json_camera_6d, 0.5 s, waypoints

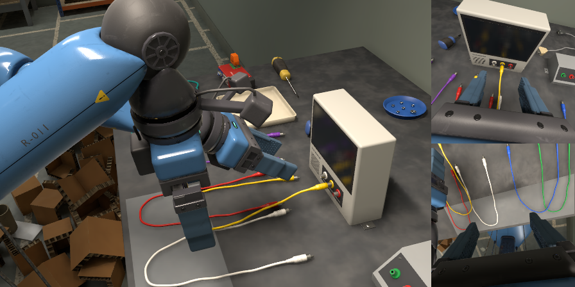R -25 73 524, 15 74 65, 18 63 -76, 94. L 106 25 737, 83 31 46, 24 55 -80, 60. Camera 577, -8 -81 -58
{"right": {"position": [-0.025, 0.073, 0.524], "rotation": [0.973, -0.230, 0.033, 0.175, 0.630, -0.756], "gripper": 0.094}, "left": {"position": [0.106, 0.025, 0.737], "rotation": [0.504, -0.776, -0.379, 0.239, 0.547, -0.802], "gripper": 0.060}}

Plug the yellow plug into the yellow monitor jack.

{"right": {"position": [-0.024, 0.073, 0.525], "rotation": [0.973, -0.230, 0.033, 0.175, 0.630, -0.757], "gripper": 0.094}, "left": {"position": [0.104, 0.024, 0.736], "rotation": [0.502, -0.777, -0.380, 0.239, 0.548, -0.802], "gripper": 0.060}}
